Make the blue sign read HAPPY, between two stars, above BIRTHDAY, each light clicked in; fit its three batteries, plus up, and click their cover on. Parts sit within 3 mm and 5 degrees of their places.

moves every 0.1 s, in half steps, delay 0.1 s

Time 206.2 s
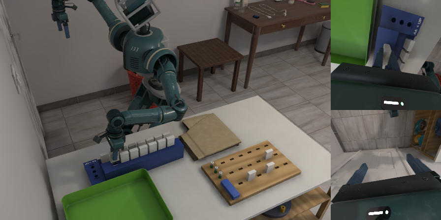C538 R352687668500600501556501417110e385648734 L439756493489599494455501589015e509717532

L500518500
L500520500
L500524500
L500532498
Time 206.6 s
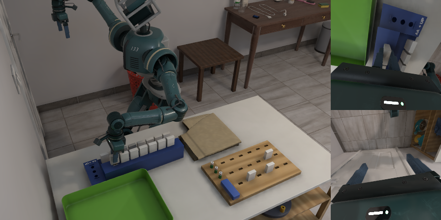C538 R352687668500600501556501417110e385648734 L439759493489599494455501589015e510718532

L500538498
L500538498
hold
hold
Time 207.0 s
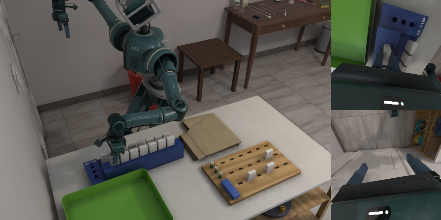C538 R353687669500600500556501417110e385648734 L439761493488599493455501589015e510719532

L500530500500500498500
hold
hold
L500514500
L500502500500500498510
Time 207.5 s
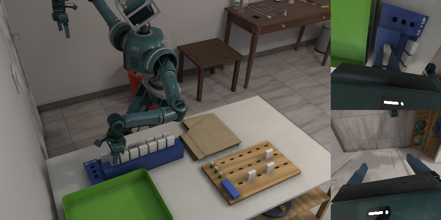C538 R353687669500600501556501417110e385648734 L439761493489599493455501589015e510719532

L500500500
hold
hold
L500494500
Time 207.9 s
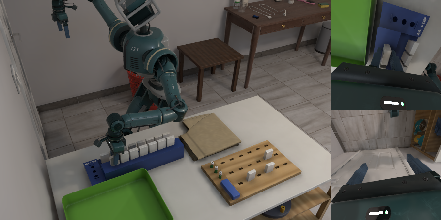C538 R352687668500600501556501417110e385648734 L439761493490599493455501589025e510719532

L500474500
L500448500
L502420500
L508404499502496500500
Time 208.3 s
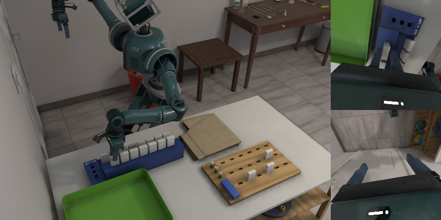C538 R352687668500600501556501417110e385648734 L439753493489599493455501589025e509717532

L530412497502484500500
L552434496500474500500
L566466496500468500500
L572492495502464500500
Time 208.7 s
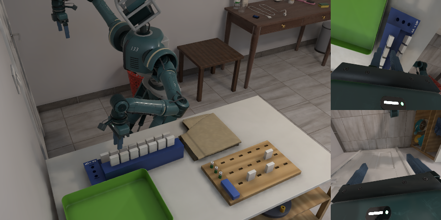C538 R352687668500600501556501417110e385648734 L447736492490599492443501582025e511712531

L574508495502462500500
L574512495500464500500
L574512495500464500500
L572512495500464500500
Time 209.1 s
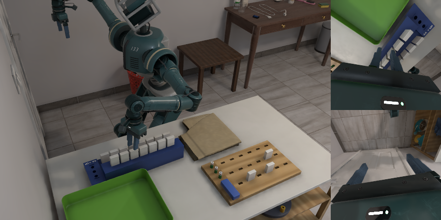C538 R352687668500600501556501417110e385648734 L464737491493599490422501563025e525707535

L572514495502464500500
L574514495502464500500
L572512497500464500500
L574512497500462500500e542458538
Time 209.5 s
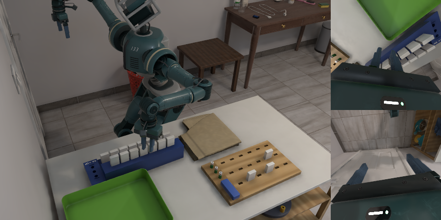C538 R352687668500600501556501417110e385648734 L478740490495599489409500542025e538697542

L574512495500462500500e536468535
L572512495500464500500
L574512495502464500500
L574512497502464500500
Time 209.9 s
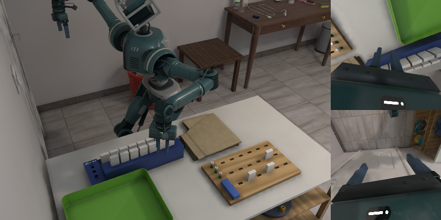C538 R352687668500600501556501417110e385648734 L496743489499599488401500512025e546688550

L574512497500464500500
L574512495500464500500
L574512495500464500500
L572512495500464500500
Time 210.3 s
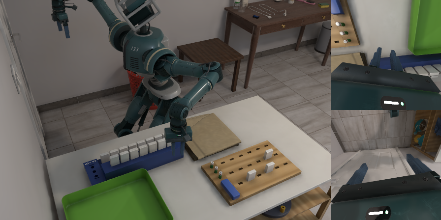C538 R352687668500600501556501417110e385648734 L510745488501599489401500487025e551683557

L572512497502462500500
L572512497502464500500
L572512497500464500500e510500513
L574512495500464498500
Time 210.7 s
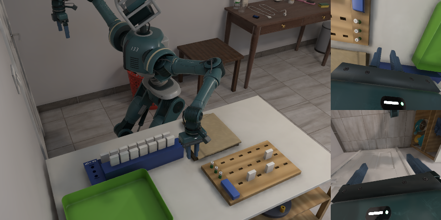C538 R352687668500600501556501417110e385648734 L528748487504599490410500457025e553680561

L574512497500464498500
L572514497500464500500
L572516497500464500500
L572522495502464500500
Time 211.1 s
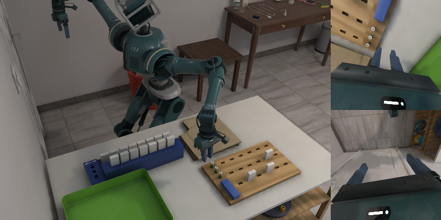C538 R352687668500600501556501417110e385648734 L545751487507599492425500434025e554680563

L568546496502466500500
L558568497500470500500
L536568498500482500500
L514556500500494498500
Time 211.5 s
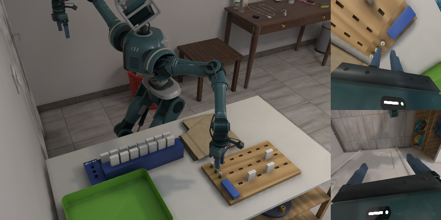C538 R352687668500600501556501417110e385648734 L558762486508600495443500418025e554683561

L502534500500498498500
hold
hold
hold
hold
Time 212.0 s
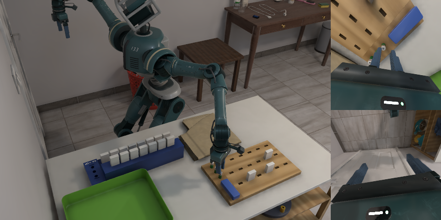C538 R352687668500600501556501417110e385648734 L559768486509599495444500417025e553686558

Le505506505
Le511520508
Le514526512
Le512524510
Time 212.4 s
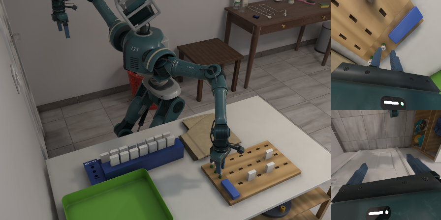C538 R352687668500600501556501417110e385648734 L559768486509599495444500417025e554688559

Le511528508
Le512532510
L502498500e509528509
Le507526505
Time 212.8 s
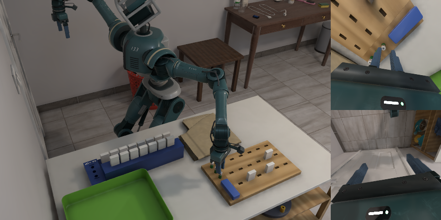C538 R352687668500600501556501417110e385648734 L559768486509599495444500417025e557694561

Le507532507
Le507532507
hold
hold
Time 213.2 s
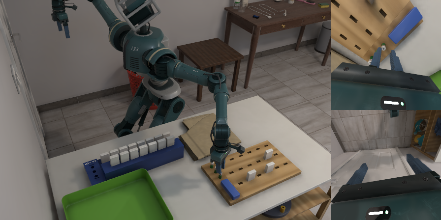C538 R352686668500600501556501417110e385648734 L559768486509599495444500417025e558701563

hold
hold
L505514503498498500500
L509528507498498500494
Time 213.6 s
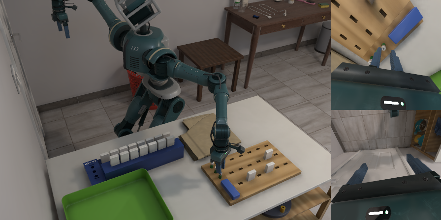C538 R352687668500600501556501417110e385648734 L559769486509599494444500417025e558701563

L509532507
L505532503
L500520500
hold
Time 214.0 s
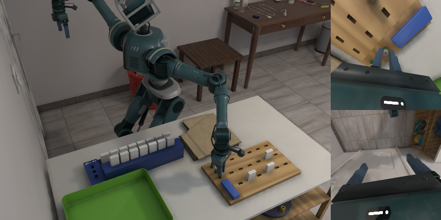C538 R352687668500600501556501417110e385648734 L561776487509599494445500417019e559702563

L500500500
L500500500500500500481
hold
hold
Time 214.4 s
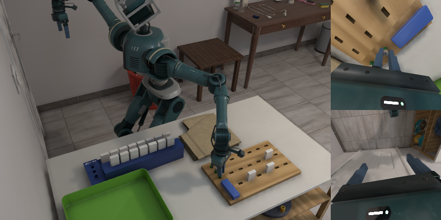C538 R352687668500600501556501417110e385648734 L561776487509599494445500417014e558702563

hold
L500496500
L500476500e505504505
L500450500
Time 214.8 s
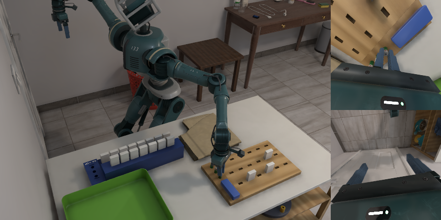C538 R352687668500600501556501417110e385648734 L561776487509599494445500417013e559702563

L500422500
L498404500
L482400501
L460412500e498488498
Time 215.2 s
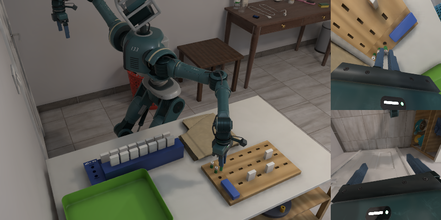C538 R352687668500600501556501417110e385648734 L560757487509599494445499417013e560699565

L431440498
L405470498
L392492498
L392502498
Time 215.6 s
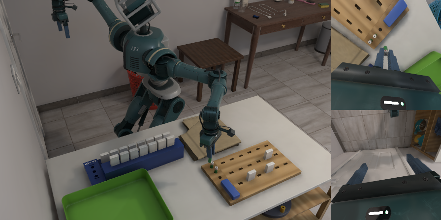C538 R352687668500600501556501417110e385648734 L543746487509599494445500417013e558697563

L392504496
L392504498e470514460
L394504498
L392504498
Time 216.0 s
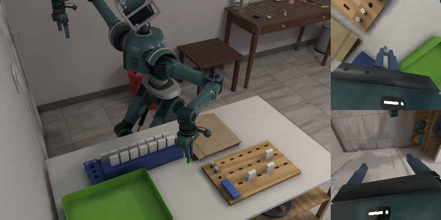C538 R352687668500600501556501417110e385648734 L520746486509599494445500417013e553698556

L392506498
L392504498
L394504498
L394504498502500502500
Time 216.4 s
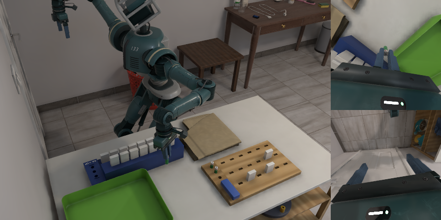C538 R352687668500600501556501417110e385648734 L496747486509599494445500417013e543699546

L394502498
L394504498
L394504498
L392504498
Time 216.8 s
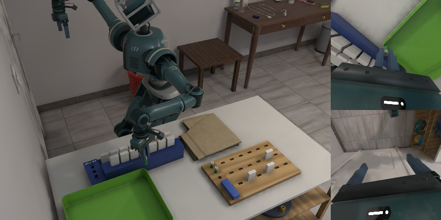C538 R352687668500600501556501417110e385648734 L473748485509600495445501416013e528702536

L392504498
L392504498
L394502498
L392502498
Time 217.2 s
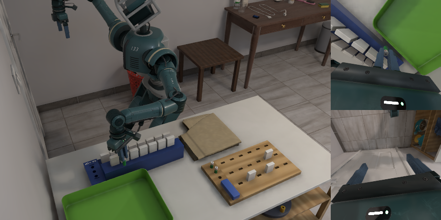C538 R352687668500600501556501417110e385648734 L449749485509600495445501417013e508705530

L392504498
L395510500
L407532500
L423554498
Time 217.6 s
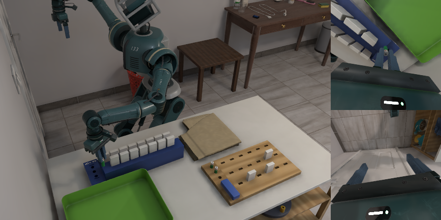C538 R352687668500600501556501417110e385648734 L426751485508600495445500417013e485706529

L455562499
L484556498500500500500
L498534498
hold
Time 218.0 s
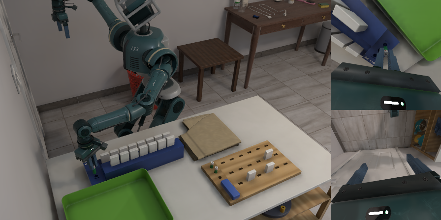C538 R352687668500600501556501417110e385648734 L418763484509599495445501416013e473710532

L500500500
hold
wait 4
L504504501497500496500
L508508501495500493500
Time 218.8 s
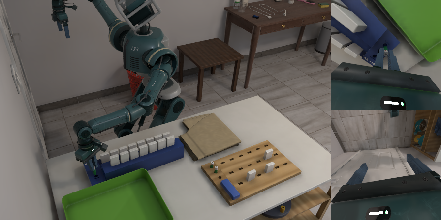C538 R352687668500600501556501417110e385648734 L418764484509599495445500416013e473710532

L506508501493500491500
L500508502493500491500
L496510503492500489500
L496512503494500489500
